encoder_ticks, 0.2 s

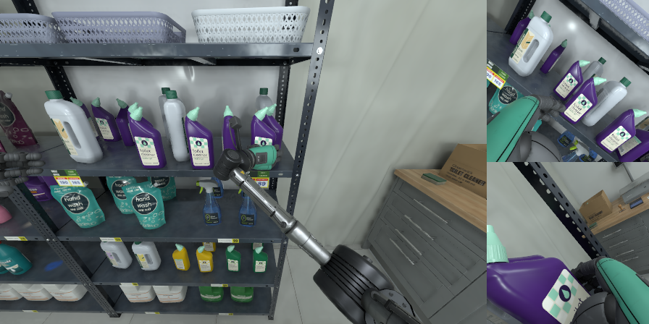R joints 52 -2 -46 82 -43 -98 144, 633 -60 76, 97 -1 -25, -1 -100 0, 80, tips 17 -2 126, 21 93 126, 4 93 126, -13 93 122, -27 92 108. L joints -12 34 67 134 90 -78 64, 330 390 153, 56 -79 -26, -82 -58 -1, 96, tips 15 17 121, 21 -110 121, 4 -112 123, -13 -112 119, -28 -109 99. Torso joints 430. Base. Camera 93 1 299, 89 1 -46, 1 -100 0
2645,2020,1526,2980,1564,932,3684,80,17,-2,126,21,93,126,4,93,126,-13,93,122,-27,92,108,1915,2434,2816,3575,3077,1163,2771,96,15,17,121,21,-110,121,4,-112,123,-13,-112,119,-28,-109,99,430,0,0,2048

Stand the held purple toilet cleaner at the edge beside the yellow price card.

2642,2023,1526,2981,1569,932,3684,65,17,21,128,20,80,127,3,83,125,-13,90,122,-27,92,108,1915,2434,2814,3576,3075,1164,2771,96,15,18,121,21,-110,122,4,-112,123,-13,-111,119,-28,-109,99,430,0,0,2048
